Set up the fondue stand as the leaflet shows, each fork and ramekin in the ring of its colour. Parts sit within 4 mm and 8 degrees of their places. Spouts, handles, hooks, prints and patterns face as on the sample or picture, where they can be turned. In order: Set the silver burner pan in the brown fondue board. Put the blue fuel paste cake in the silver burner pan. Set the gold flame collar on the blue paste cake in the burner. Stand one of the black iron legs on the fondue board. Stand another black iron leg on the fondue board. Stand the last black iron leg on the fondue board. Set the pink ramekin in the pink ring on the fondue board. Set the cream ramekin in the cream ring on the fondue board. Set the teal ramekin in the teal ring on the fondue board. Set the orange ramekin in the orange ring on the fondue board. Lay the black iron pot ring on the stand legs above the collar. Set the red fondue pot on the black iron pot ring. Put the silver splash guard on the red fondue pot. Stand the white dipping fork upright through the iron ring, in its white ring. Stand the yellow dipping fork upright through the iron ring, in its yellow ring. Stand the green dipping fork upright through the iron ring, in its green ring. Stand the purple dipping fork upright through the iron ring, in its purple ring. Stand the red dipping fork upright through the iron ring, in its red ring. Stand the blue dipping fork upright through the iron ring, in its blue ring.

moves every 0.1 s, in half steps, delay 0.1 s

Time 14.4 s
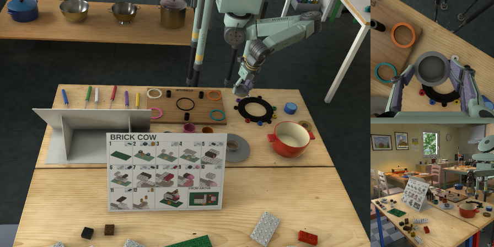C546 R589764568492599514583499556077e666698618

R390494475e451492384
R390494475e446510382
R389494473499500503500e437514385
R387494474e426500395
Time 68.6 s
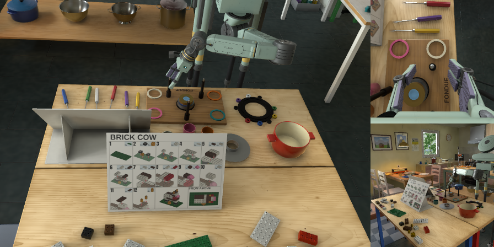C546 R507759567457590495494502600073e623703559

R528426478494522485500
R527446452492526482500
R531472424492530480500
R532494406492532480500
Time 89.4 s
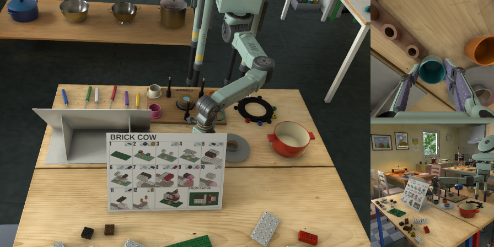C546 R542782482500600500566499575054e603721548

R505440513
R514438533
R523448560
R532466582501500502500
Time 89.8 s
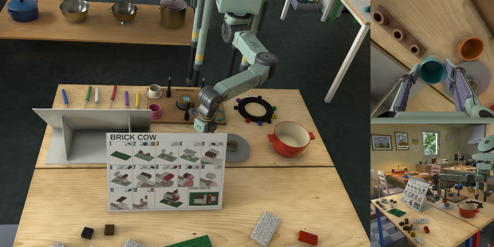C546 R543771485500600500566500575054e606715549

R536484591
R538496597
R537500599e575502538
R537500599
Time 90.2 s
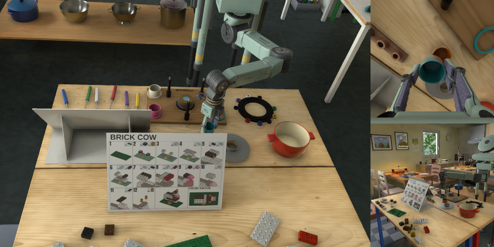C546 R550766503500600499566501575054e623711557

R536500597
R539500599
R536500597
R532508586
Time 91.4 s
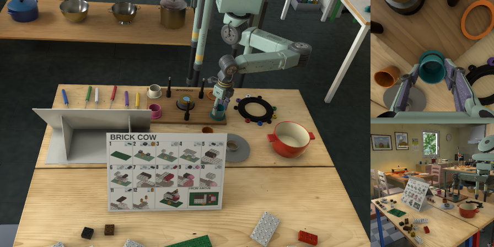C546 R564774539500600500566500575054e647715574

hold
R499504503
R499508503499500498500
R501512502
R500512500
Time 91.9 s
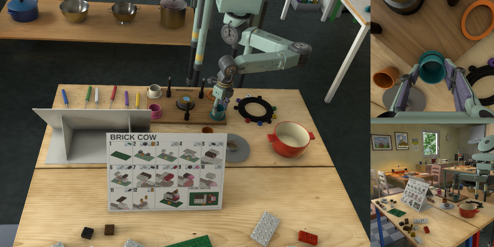C546 R564775540500600500566500575054e647715574

R500512500
R500512500
hold
hold
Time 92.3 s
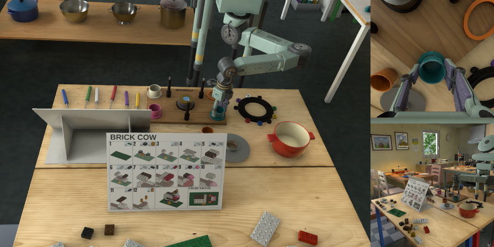C546 R564777539500600500566500575054e647716574

R500502500498500501519
hold
hold
hold
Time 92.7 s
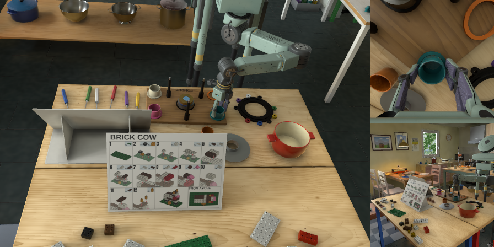C546 R564778540500600499566500575064e647716574

hold
hold
R500496500
R500478500
R499458498503502501500
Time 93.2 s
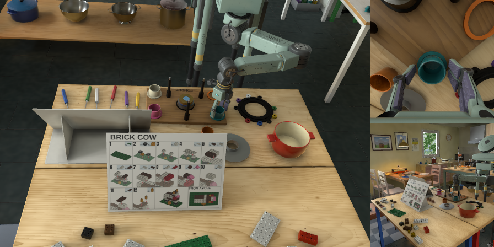C546 R564777540500600499566501575073e647715574

R495442487506506504500
R490438472512510508500
R478456442518514512500
R469478415522518517500
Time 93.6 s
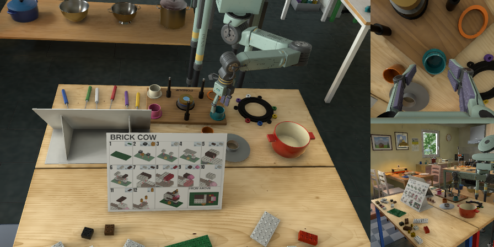C546 R563767537497600503568499573073e646713573

R463496401520518518500
R463498401518518518500
R464504409518516518500
R471514421516514517500
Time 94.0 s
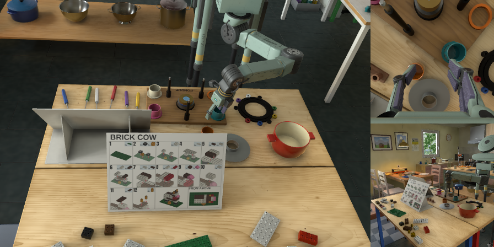C546 R556763518487597520577498563073e634717562

R479532446512512512500
R489542474506508508500
R496534491502504506500
hold
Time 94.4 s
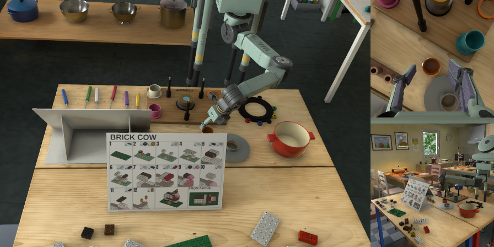C546 R551770506479593531583500556073e623725555

hold
hold
R500512504
R497524508499500498500
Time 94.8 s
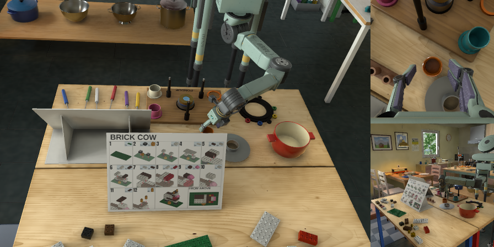C546 R551770506479593531583501556073e623725555

R496532506
R497532503
R501532502
R500528500
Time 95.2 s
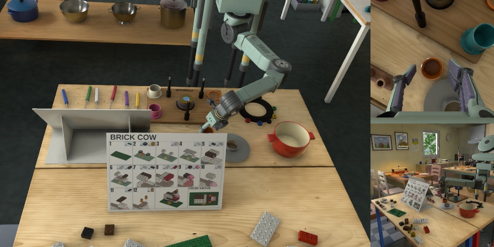C546 R550776507479593531583500556073e623728555

R499516498
R500506500
hold
hold
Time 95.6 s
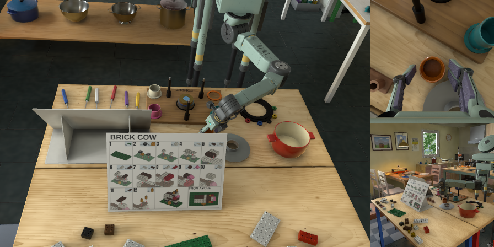C546 R551780507479593531583500556073e624730555

R500500500500500500460
R500500500500500500460
R500500500500500500460
R500500500500500500460
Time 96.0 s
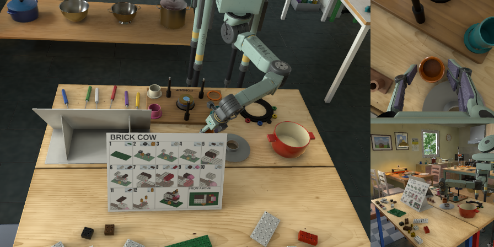C546 R551780507479593531583500556066e624730555

R500500500500500500460
R500500500500500500490
R500500500500500500490
R500500500500500500490
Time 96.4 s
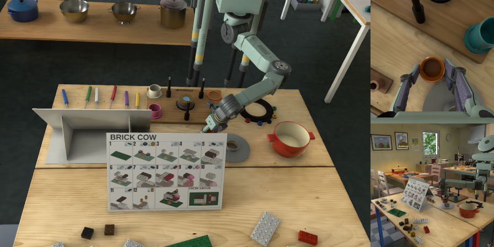C546 R551780507479593531583500556055e624730555

R500498500
R500484500
R499466503
R502446510
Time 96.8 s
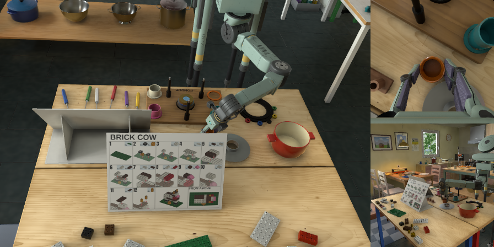C546 R551779507479593531583500556054e624729555

R505434522
R509436548
R513448573
R514466592
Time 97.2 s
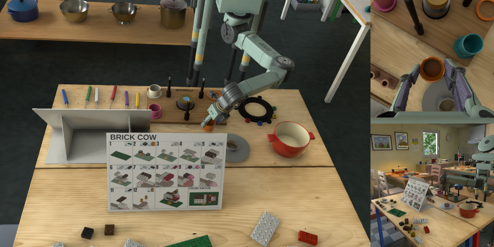C546 R552767512479593530583500556054e627723557

R516480600
R518488605
R519488603
R518488605
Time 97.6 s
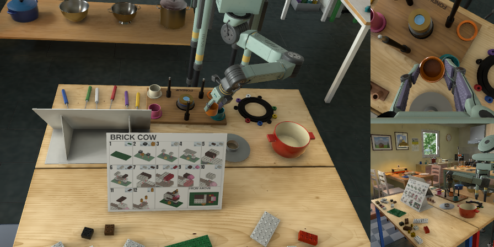C546 R555761535479593530583501556054e642722568

R518488605
R518488605
R517490603
R516502600
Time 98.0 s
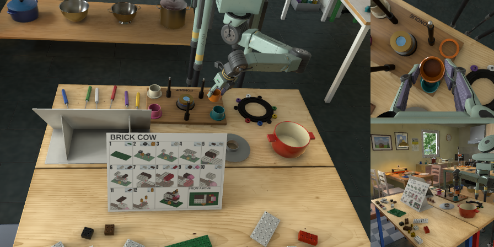C546 R559759556479593530583501556054e652722578

R514520590
R510542565
R507556538503500501500
R502556516
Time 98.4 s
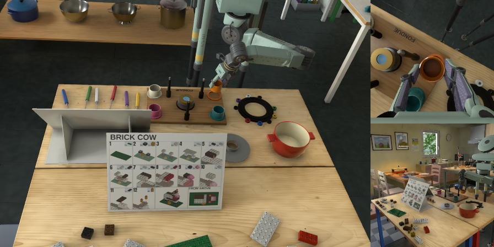C546 R562763571479593530583500556054e657725584

R500546506e503520507
R498524501e501506502
R500508500e501498502
hold
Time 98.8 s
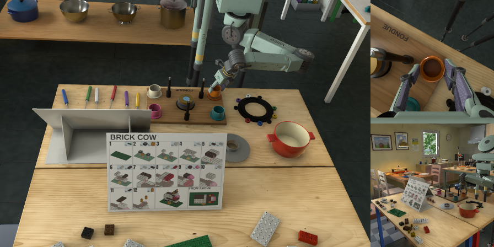C546 R562772574479593531583500556054e658730586

hold
R500506500
R500512500500502500500
R500516500
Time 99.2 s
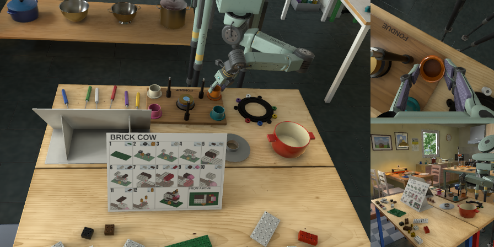C546 R562773574479593531583500556054e658731587

R500514500
R500510500
hold
hold
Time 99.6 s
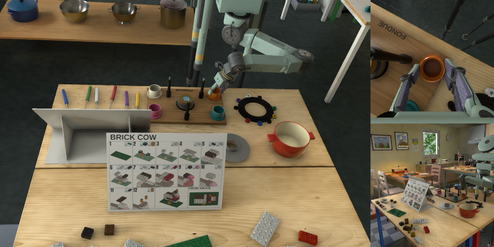C546 R562775574479593531583500555054e658732587

R500500500500500500520
hold
hold
hold
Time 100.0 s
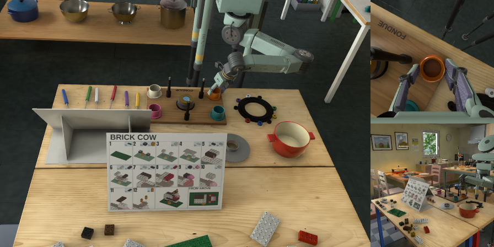C546 R562775574479593531583500555065e658732587

hold
hold
R500498500
R500480500
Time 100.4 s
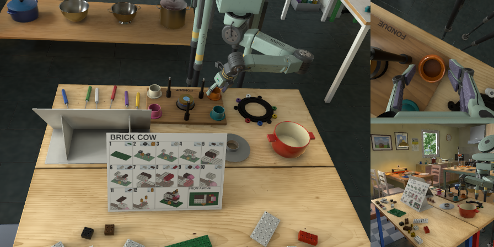C546 R562775574479593531583500555075e658732587

R502458499
R508444494494506500500
R520444490488516498500
R545462479482524499500
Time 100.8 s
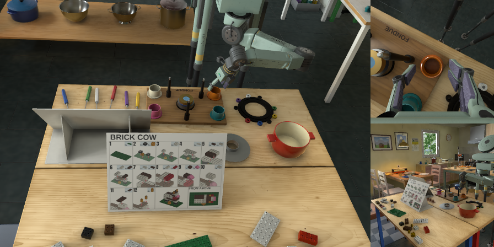C546 R563767573480594529585502553075e658728586

R571484468480528498500e525494544
R586500462479530496500e533478562
R588504461478532494500e532452571
R586506462479532491500e529454570
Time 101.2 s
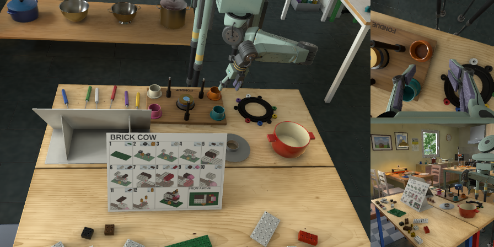C546 R578764566487597518594506534074e663725594

R580514464479532491500e522486558
R564540471481532491500
R538562482483528490500
R518568490485524491500
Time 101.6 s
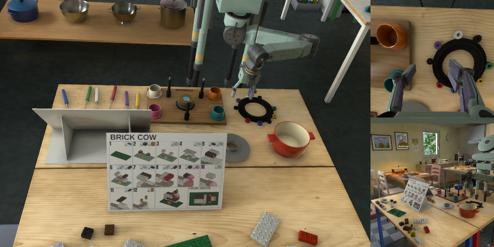C546 R592769560495600507599504511075e668721607

R507560495488520492500
R500534500
R498512501497504499500
hold
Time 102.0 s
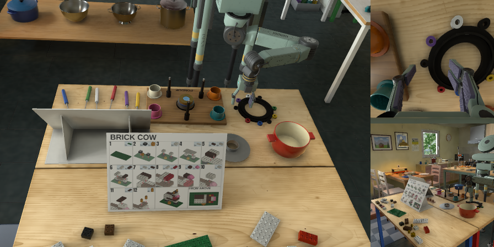C546 R594779559500600500600500500075e669727609

R500500500
R500502500
R498508501
R496516502
R496522502499498498500
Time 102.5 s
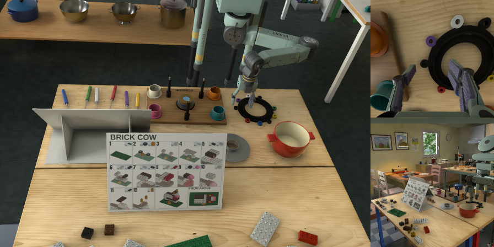C546 R594780559499600500600501499074e669727609

R498522501
R498522501
R500520500
R500512500
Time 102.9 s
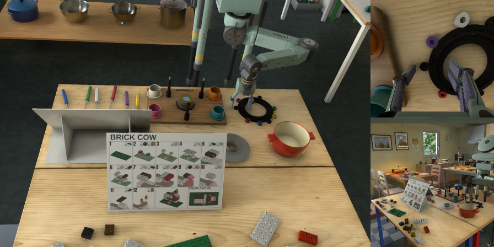C546 R593785559500600500600500500075e669730608

R500504500
hold
hold
R500500500500500500460
R500500500500500500460
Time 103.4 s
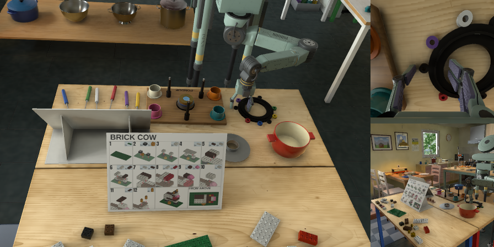C546 R593786559500600500600500500074e669730609

R500500500500500500460
R500500500500500500460
R500500500500500500460
R500500500500500500490
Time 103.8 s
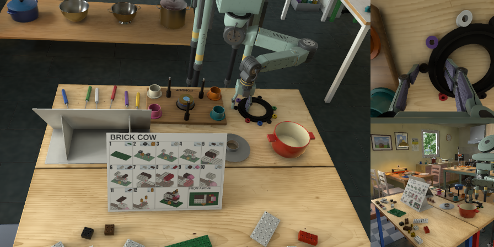C546 R593786559500600500600500500059e669730608

R500500500500500500490
R500500500500500500490
R500498500499500503500
R501492502500500506500
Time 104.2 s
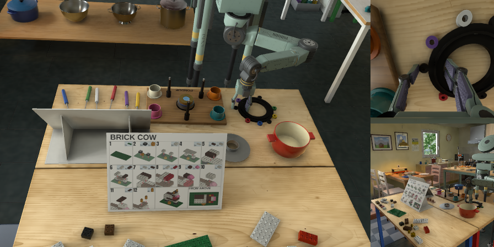C546 R593786559500600500600500500059e669730608

R503484501500500511500
R504474500502500516500
R506466498502500521500
R510458498503498527500
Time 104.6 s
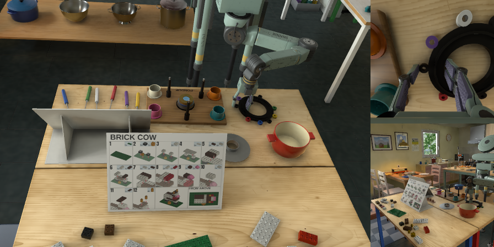C546 R594782559493600501600507500059e670731612

R513454499503500529500
R516450498505500533500
R520450496503500533500
R524448496503500533500
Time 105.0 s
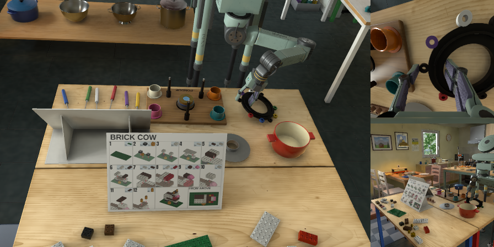C546 R597773559471596504596529500059e671736621

R527452497503500533500
R529452497504500535500
R532454498505500533500
R535456496505500533500
